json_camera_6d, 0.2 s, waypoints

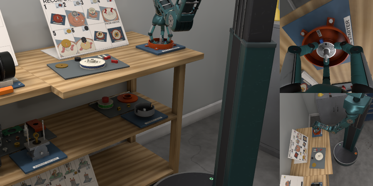R 108 -266 1929, -2 92 39, -20 38 -90, 49, tips 0 -34 152, 28 16 151, -28 16 152. Base. Camera 555, 2 -92 -40
{"arm": {"position": [0.108, -0.266, 1.929], "rotation": [0.980, 0.096, -0.176, -0.200, 0.382, -0.902], "gripper": 0.049, "thumb": [0.000, -0.034, 0.152], "index": [0.028, 0.016, 0.151], "middle": [-0.028, 0.016, 0.152]}, "base": [0.000, 0.000, 0.000]}

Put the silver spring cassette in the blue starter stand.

{"arm": {"position": [0.108, -0.265, 1.930], "rotation": [0.980, 0.097, -0.176, -0.200, 0.383, -0.902], "gripper": 0.034, "thumb": [0.000, -0.024, 0.148], "index": [0.019, 0.009, 0.148], "middle": [-0.019, 0.008, 0.148]}, "base": [0.000, 0.000, -0.001]}
